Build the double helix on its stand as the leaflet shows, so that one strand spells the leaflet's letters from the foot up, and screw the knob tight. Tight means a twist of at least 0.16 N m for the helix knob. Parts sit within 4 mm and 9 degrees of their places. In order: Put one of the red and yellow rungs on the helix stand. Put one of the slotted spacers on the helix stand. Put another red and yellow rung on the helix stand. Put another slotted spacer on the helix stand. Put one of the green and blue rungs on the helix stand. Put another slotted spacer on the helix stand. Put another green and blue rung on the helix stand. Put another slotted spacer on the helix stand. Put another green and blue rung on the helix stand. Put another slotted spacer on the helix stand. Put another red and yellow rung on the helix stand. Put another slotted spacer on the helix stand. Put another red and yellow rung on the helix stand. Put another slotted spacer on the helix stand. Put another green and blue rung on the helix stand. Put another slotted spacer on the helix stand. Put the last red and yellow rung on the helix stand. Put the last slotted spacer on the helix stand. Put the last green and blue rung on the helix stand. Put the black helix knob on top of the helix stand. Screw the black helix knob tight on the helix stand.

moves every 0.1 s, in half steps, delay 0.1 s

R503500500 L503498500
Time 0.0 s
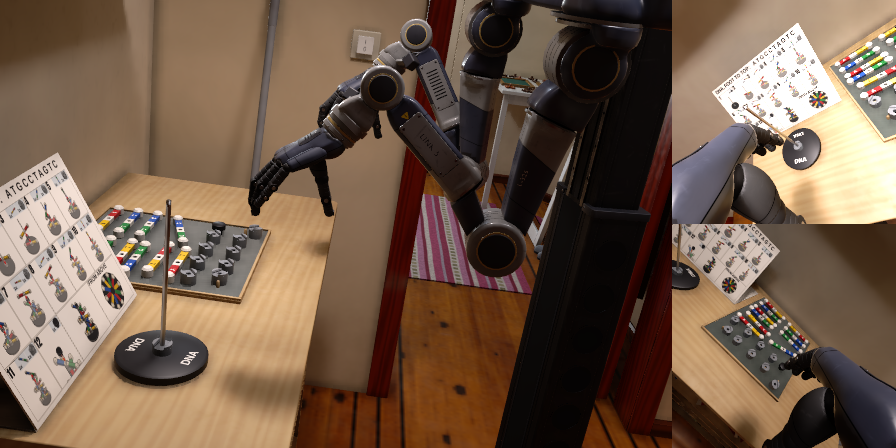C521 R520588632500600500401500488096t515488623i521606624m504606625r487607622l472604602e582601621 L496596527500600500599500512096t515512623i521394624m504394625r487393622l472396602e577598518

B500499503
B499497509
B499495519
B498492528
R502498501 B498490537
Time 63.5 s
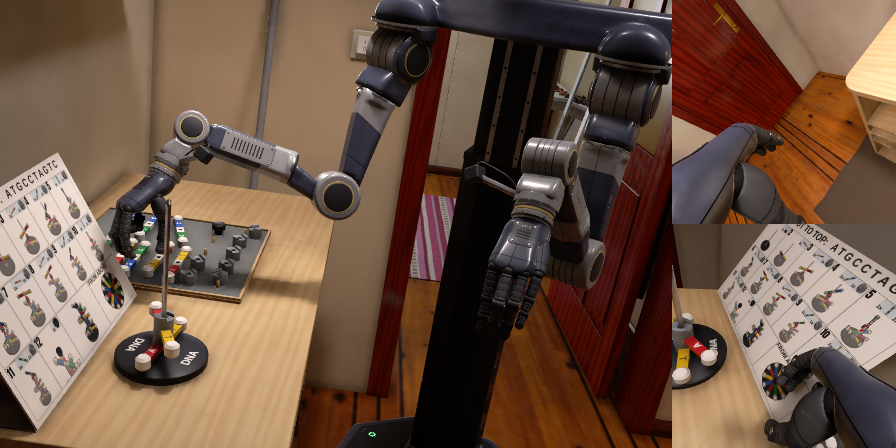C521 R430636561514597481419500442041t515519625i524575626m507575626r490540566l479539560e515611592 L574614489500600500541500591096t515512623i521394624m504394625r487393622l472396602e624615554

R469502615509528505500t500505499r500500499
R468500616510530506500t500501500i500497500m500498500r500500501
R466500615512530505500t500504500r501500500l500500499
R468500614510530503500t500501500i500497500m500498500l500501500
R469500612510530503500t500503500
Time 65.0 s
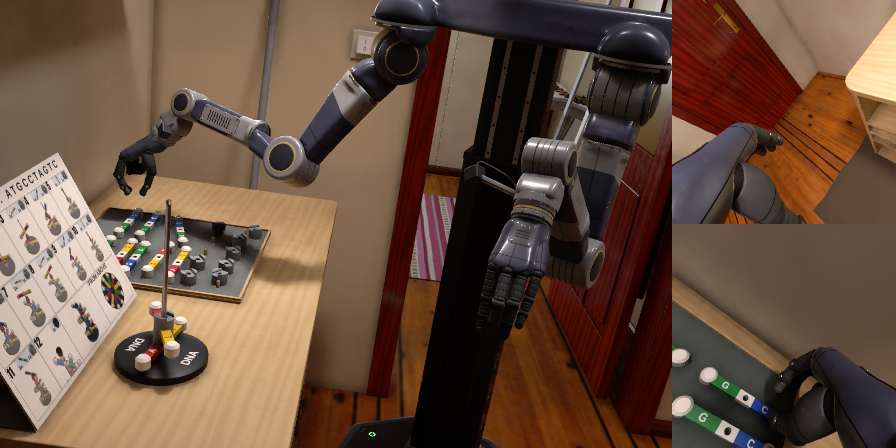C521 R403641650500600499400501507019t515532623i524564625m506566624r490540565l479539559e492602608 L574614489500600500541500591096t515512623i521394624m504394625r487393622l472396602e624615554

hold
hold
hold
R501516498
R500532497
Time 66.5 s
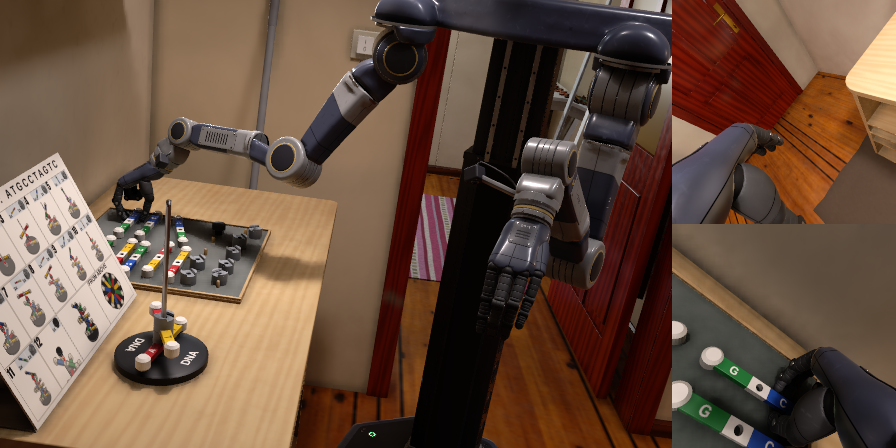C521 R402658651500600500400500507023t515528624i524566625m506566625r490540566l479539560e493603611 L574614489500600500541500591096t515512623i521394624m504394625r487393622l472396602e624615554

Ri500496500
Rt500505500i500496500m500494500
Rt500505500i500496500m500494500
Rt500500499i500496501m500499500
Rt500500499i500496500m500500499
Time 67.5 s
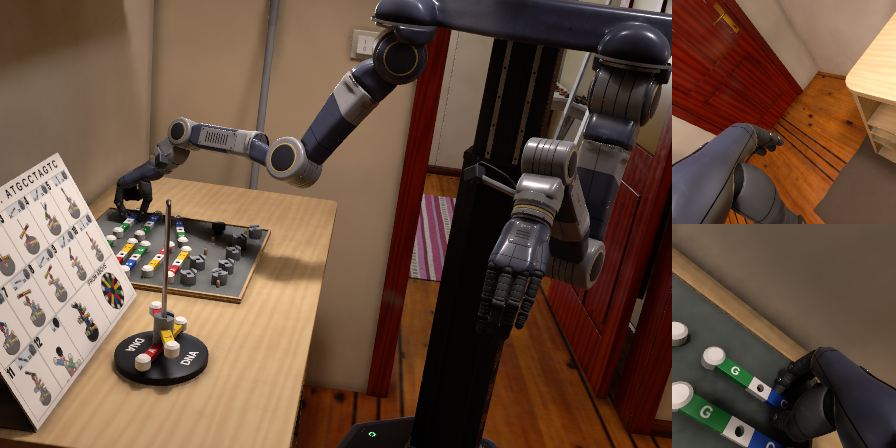C521 R402658651500600500400500507011t515534625i523560625m506559626r490540564l479539558e493603611 L574614489500600500541500591096t515512623i521394624m504394625r487393622l472396602e624615554

R503452497r500500497l501501498
R509428476500498500500l501501498
R517416454500494500500r500500497l501501498
R523422428500488500500r500500497l500500498
R529432409500482500500
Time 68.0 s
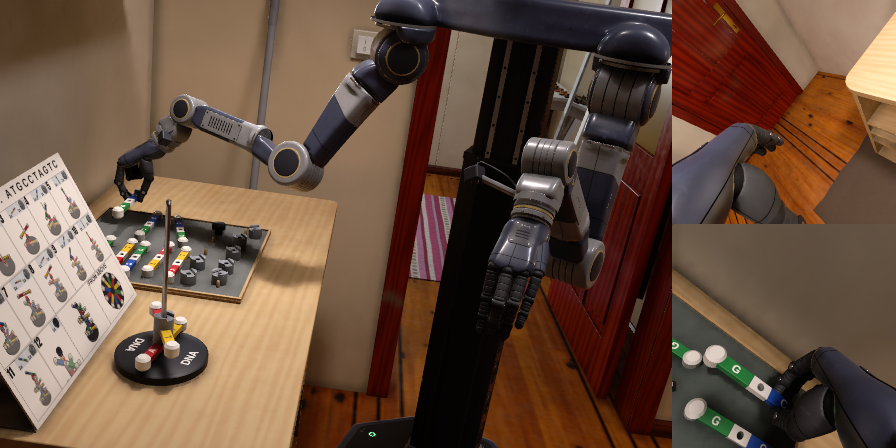C521 R404641644499600500400499504010t516534624i523560625m506559626r490540560l479540555e495603607 L574614489500600500541500591096t515512623i521394624m504394625r487393622l472396602e624615554

R532438399500474497500r500501497l500500498
R531440398498470499500e514504467
R531440398498470499500
R533438398498470499500t502525490m499486493r500501499l500501498
R532438399498470499500
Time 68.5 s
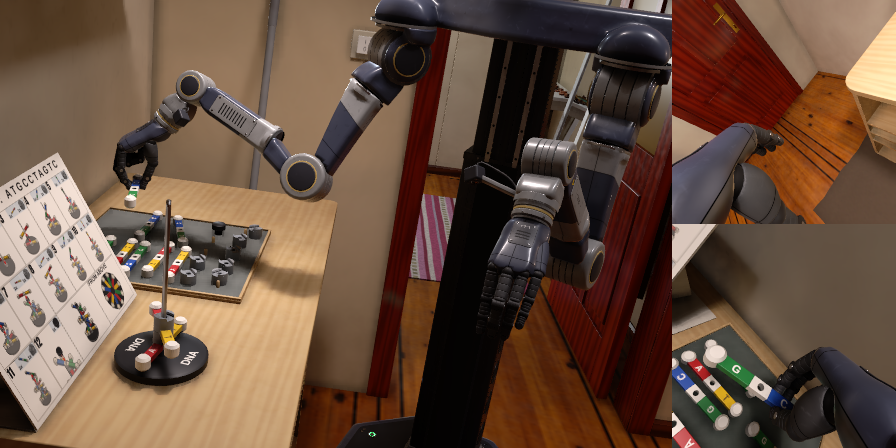C521 R412624615499600500402500478010t516534624i523560625m506559626r490541557l479541552e500606598 L574614489500600500541500591096t515512623i521394624m504394625r487393622l472396602e624616554

R531438398498468499500
R532438396498468499500r499502499
R531438398498470499500
R532438399500470500500
R532436399500470500500
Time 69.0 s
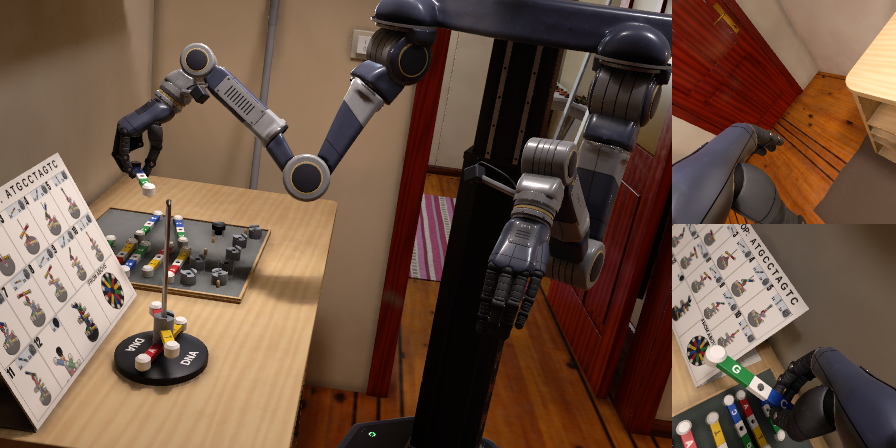C521 R420607586500600500413500451010t516534624i523560625m506559626r490543556l478542551e500604591 L574614489500600500541500591096t515512623i521394624m504394625r487393622l472396602e624616554

R532438399498470499500
R531438398498470499500
R531440398498470499500
R532440399500470500500
R533446398500470500500
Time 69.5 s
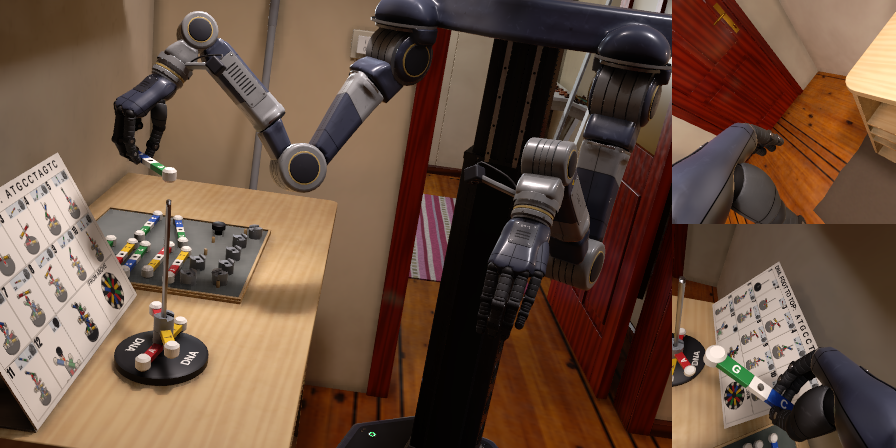C521 R427592560500600500429500430010t516534624i523560625m506559626r490543556l478542551e496596581 L574614489500600500541500591096t515512623i521394624m504394625r487393622l472396602e624616554

R534456393498472499500
R535474389498476499500t501525490
R534490388499482502500
R533506392499490502500
R530518405
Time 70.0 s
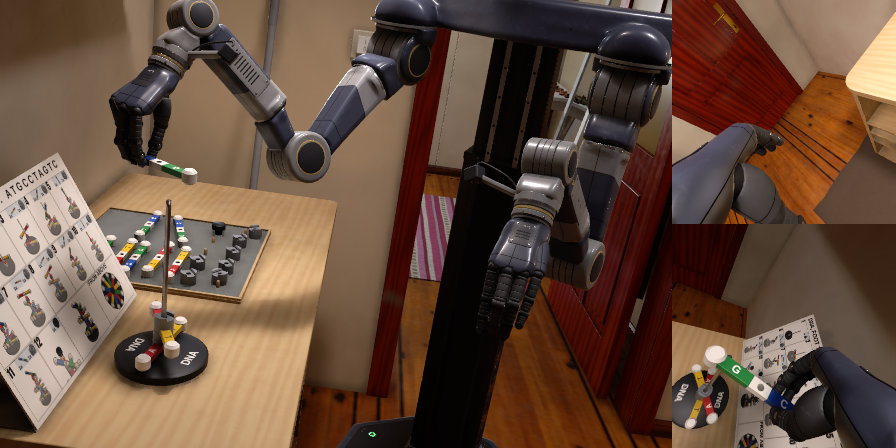C521 R437583526500600501448501414010t515534624i523560625m506559626r490543556l478542551e496587570 L574614489500600500541500591096t515512623i521394624m504394625r487393622l472396602e624616554

R525520430
R517516454
R509508479
R503502497
hold
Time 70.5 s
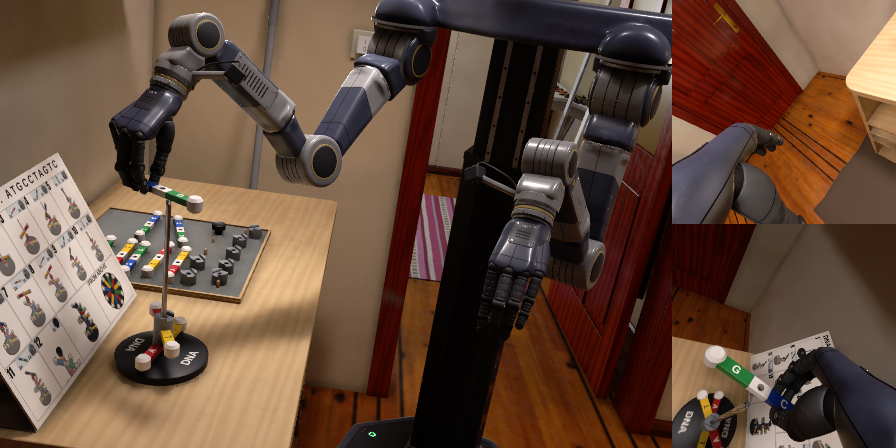C521 R441588512500600500449500414010t515534624i523560625m506559626r490543556l478542551e500587565 L574614489500600500541500591096t515512623i521394624m504394625r487393622l472396602e624616554

hold
R506500508497500500500
R510502516494500501500
R512504517
R510504516497500500500
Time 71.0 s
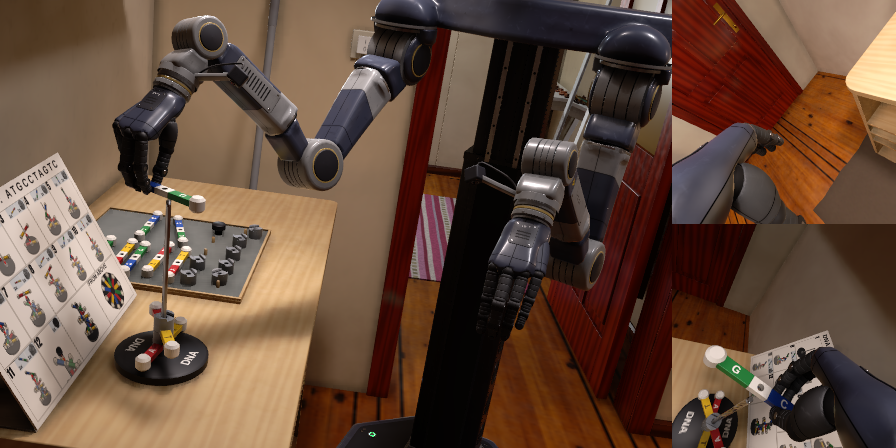C521 R442588514500600498449498414010t515534624i523560625m506559626r490543556l478542551e501589566 L574614489500600500541500591096t515512623i521394624m504394625r487393622l472396602e624616554

R508506512
R505508507
R503508503
R502506501
R503508500t500525490m499485492
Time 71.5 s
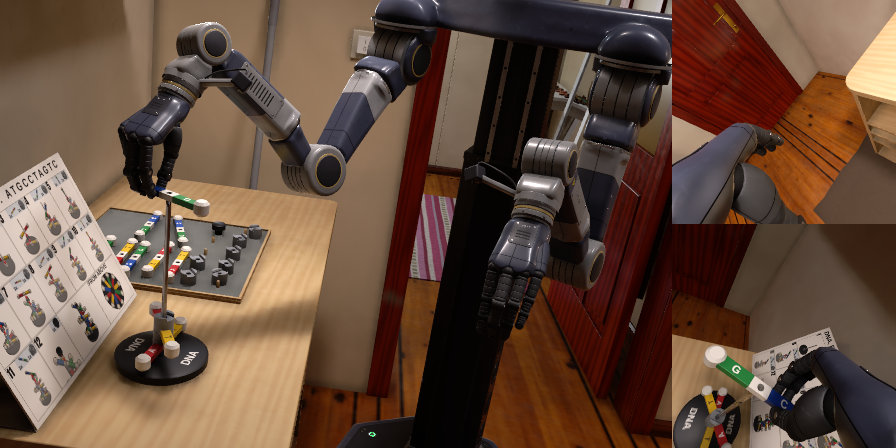C521 R443591516500600497449497414010t515534624i523560625m506559626r490543556l478542551e503592568 L574614489500600500541500591096t515512623i521394624m504394625r487393622l472396602e624616554

R503512500
R503508503
R503504505
R502502501
R498500499
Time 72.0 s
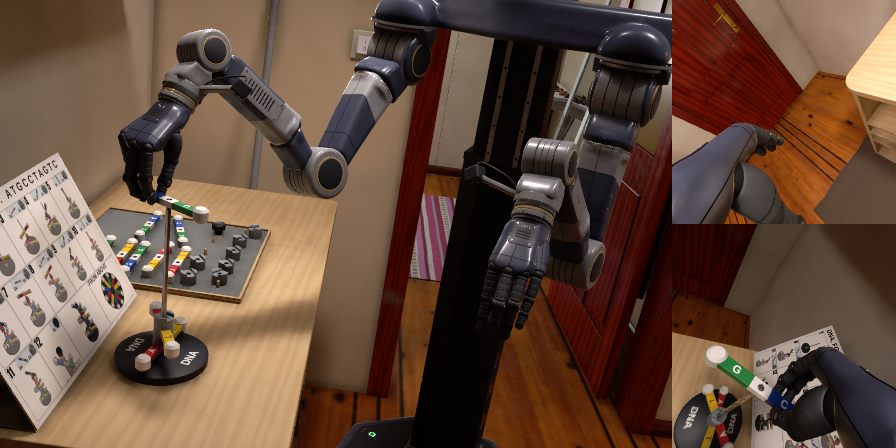C521 R443593516500600497449497414010t515534624i523560625m505559625r490543556l478542551e504593569 L574614489500600500541500591096t515512623i521394624m504394625r487393622l472396602e624616554

R500498503
R502498507
R502500504
R502500501
hold
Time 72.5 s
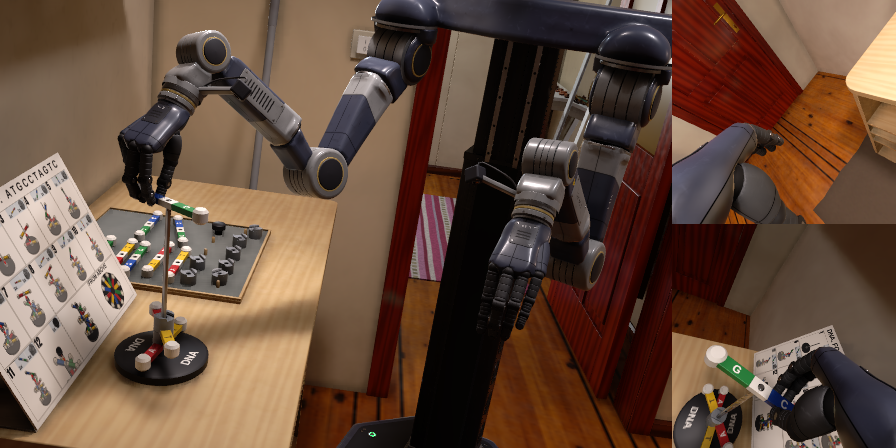C521 R443594516500600497449497414010t515534624i523560625m505558625r490543556l478542551e504593569 L574614489500600500541500591096t515512623i521394624m504394625r487393622l472396602e624616554

hold
R502520501500498500500
R502546501
R500568500500498500500
R500580500499496502500e527530520
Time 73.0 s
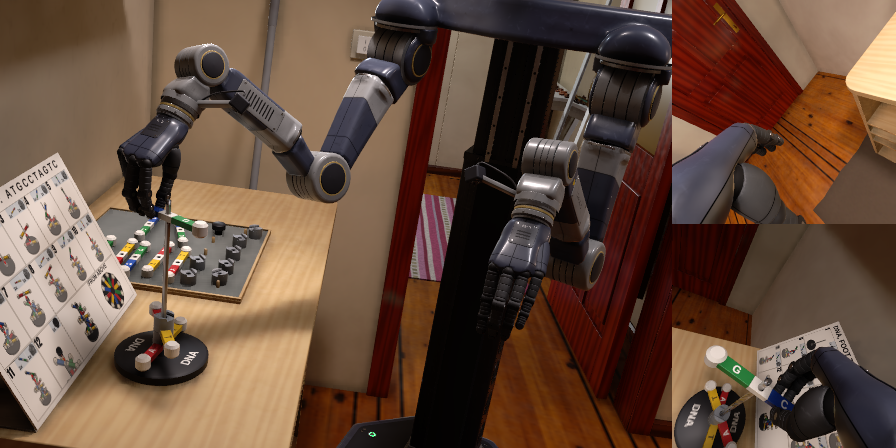C521 R443599516500600497450498414010t515534624i523560625m505558625r490543556l478542551e506596571 L574614489500600500541500591096t515512623i521394624m504394625r487393622l472396602e624616554

R502584501499496502500
R502586501
R502586501500496500500
R502582501
R502570501499498502500
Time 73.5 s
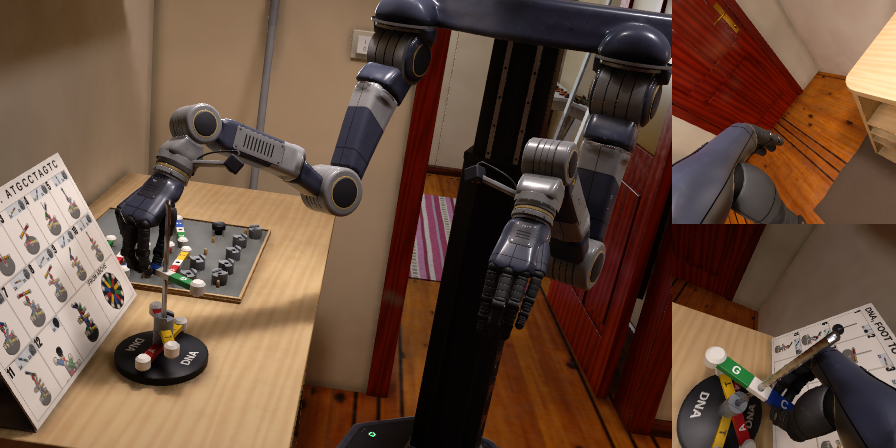C521 R443625515500600497453498412010t515534624i523560625m505559625r490543556l478542551e512604578 L574614489500600500541500591096t515512623i521394624m504394625r487393622l472396602e624616554

R502558501499498502500
R502544501
R502532501
R502522501t499525490
R502516501
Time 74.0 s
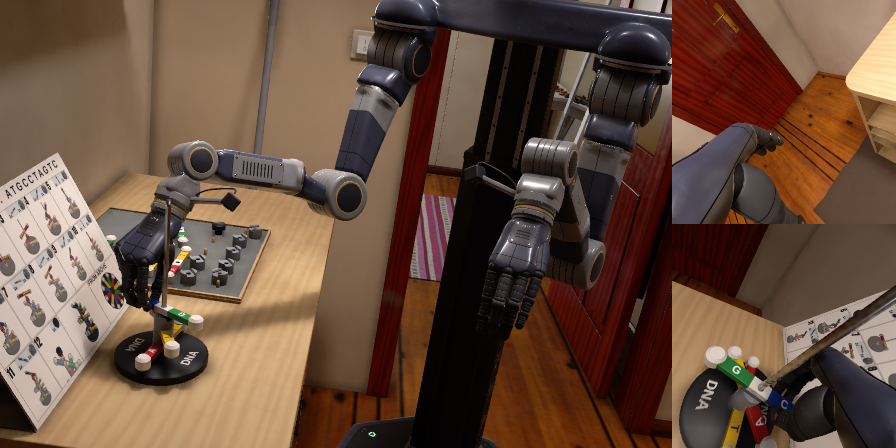C521 R443639515500600497454497411010t515534624i523560625m505559625r490543556l478542551e515607581 L574614489500600500541500591096t515512623i521394624m504394625r487393622l472396602e624616554

R502510501
Rt500519493i499491497m501489494
Rt500506498i500497499m500496498
Rt500499500i500501500m500501500
Rt500498500i500502500m499502500
Rt500497500i500504500m499503500
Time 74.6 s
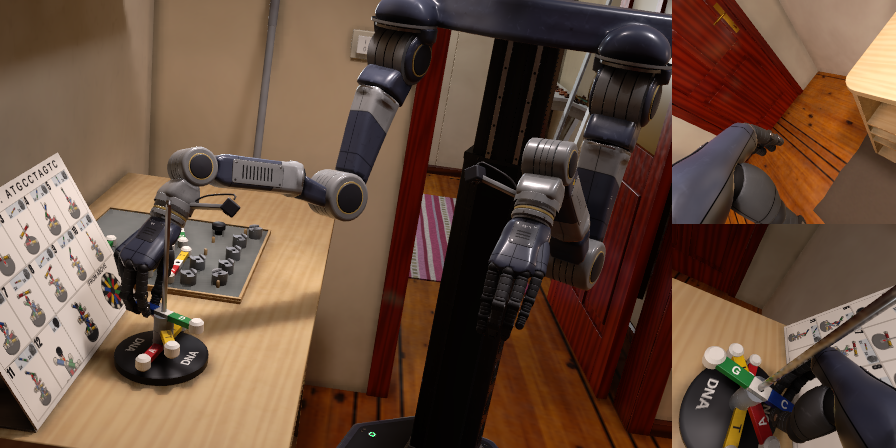C521 R443641515500600497454497411013t514532624i523561625m505560626r490543556l478542551e516607582 L574614489500600500541500591096t515512623i521394624m504394625r487393622l472396602e624615554

Rt500496500i500504500m499504500
Rt500493500i500508500m500507500r500498504l500499504
Rt501495500i500504500m501506500r500499504l500499503
Ri500503500r500498507l501498506
Rm501501500r500500504l500499503
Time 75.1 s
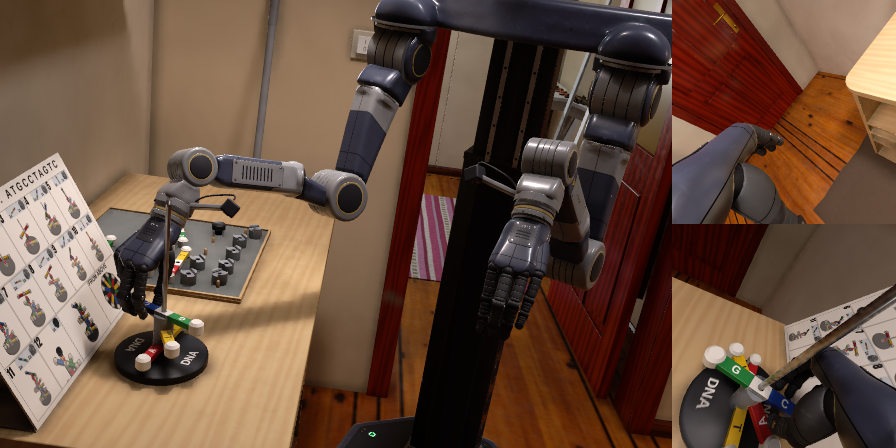C521 R443641515500600497454497411027t515525624i523568625m505568625r490542559l478541554e516607582 L574614489500600500541500591096t515512623i521394624m504394625r487393622l472396602e624616554

Rr500500504
Rm501500500r500500502l500500502
Rr500500502
Rr500500502
Rl501500502
R500494503r500499501
R498482506
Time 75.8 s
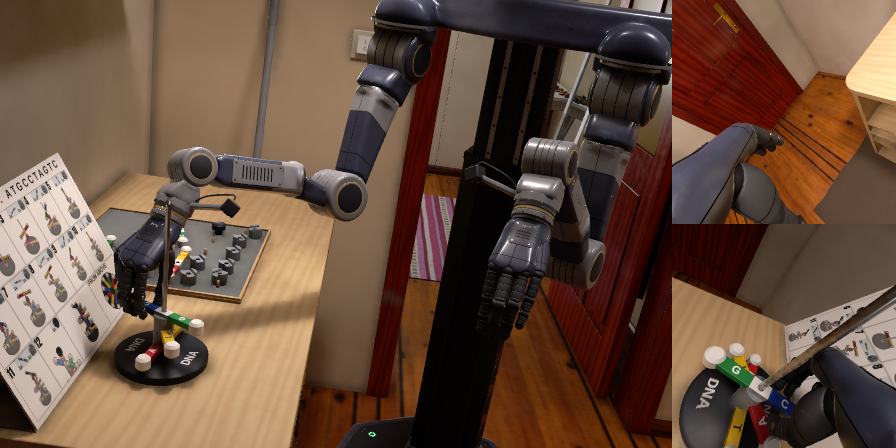C521 R443641515500600497454497411028t515525624i523568625m506568625r490541565l478539559e516607582 L574614489500600500541500591096t515512623i521394624m504394625r487393622l472396602e624616554

R494468513
R495462535
R500462560498502499500
R511478587498508496500
R521496606498514493500
